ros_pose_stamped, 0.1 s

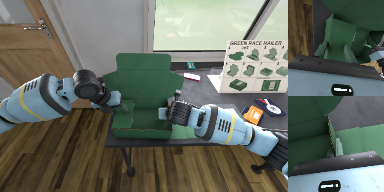R 550 -119 18, 58 0 -81, 0 -100 0, 3. L 520 111 84, 21 -33 -92, -8 -94 32, 54. Base. Head 0 46. Camera 201 0 508, 70 0 -72, 0 -100 0
right_pose: {position: {x: 0.5499, y: -0.1187, z: 0.0185}, orientation: {x: 0.953, y: -0.001, z: 0.304, w: 0.002}}
right_gripper: {position: 0.0025}
left_pose: {position: {x: 0.5196, y: 0.1108, z: 0.0840}, orientation: {x: 0.980, y: -0.023, z: 0.110, w: 0.165}}
left_gripper: {position: 0.0540}
base: {forward: 0.0000, left: 0.0000, turn_left: 0.000}
head: {pan: 0.001, tilt: 0.802}

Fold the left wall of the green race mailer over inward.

right_pose: {position: {x: 0.5497, y: -0.1192, z: 0.0067}, orientation: {x: 0.954, y: 0.002, z: 0.300, w: 0.004}}
right_gripper: {position: 0.0000}
left_pose: {position: {x: 0.5284, y: 0.1087, z: 0.0713}, orientation: {x: 0.982, y: -0.019, z: 0.165, w: 0.088}}
left_gripper: {position: 0.0512}
head: {pan: 0.002, tilt: 0.801}
